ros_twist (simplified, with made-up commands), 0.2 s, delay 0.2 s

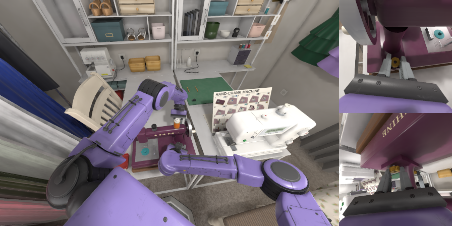R 402 138 124, 73 7 -68, -10 100 0, 25. L 492 213 124, -64 -29 -71, -41 91 0, 25. Base. Camera 119 41 719, 58 35 -74, 52 -85 0

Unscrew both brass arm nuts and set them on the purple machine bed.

right_twist: {linear: {x: 0.016, y: -0.001, z: 0.001}, angular: {x: 0.00, y: -0.03, z: 1.76}}
right_gripper: {position: 0.000}
left_twist: {linear: {x: -0.002, y: -0.004, z: 0.000}, angular: {x: -0.02, y: 0.01, z: 1.75}}
left_gripper: {position: 0.000}
cmd_vel: {linear: {x: 0.000, y: 0.000}, angular: {z: 0.00}}
